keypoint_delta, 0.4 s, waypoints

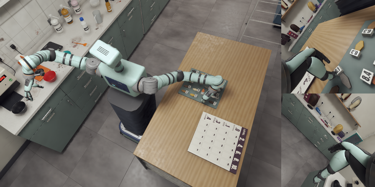R -766 875 553, 0 100 0, -48 0 -88, 81, tips 13 -10 103, 18 89 104, 3 90 105. L 358 1282 645, 4 100 4, 71 -5 70, 19, tips 13 -17 104, 13 -61 105, 6 -37 62. Base. Camera 2213, -10 86 50, 99 12 0

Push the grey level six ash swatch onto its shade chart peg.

R500500500501500500501500500 L501503503503499503497500497t500503500i499496500m500500500 B500500500
